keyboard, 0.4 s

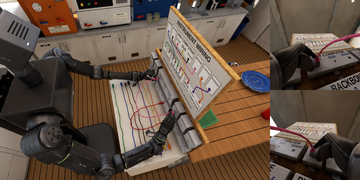R 194 686 318, 53 -1 85, 2 -100 -2, 3, tips 13 29 104, 13 51 106, 6 38 53, -9 36 47, -18 35 43. L 131 687 580, 84 -2 -54, 1 100 -3, 2, tips 13 -30 103, 14 -51 105, 5 -38 52, -9 -36 47, -18 -35 42. Base. Camera 1661, -1 82 58, 100 1 0

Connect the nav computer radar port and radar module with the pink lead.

R> d10 f3 w3 x3 L> d9 f3 w2 x2 index 1 0 -1
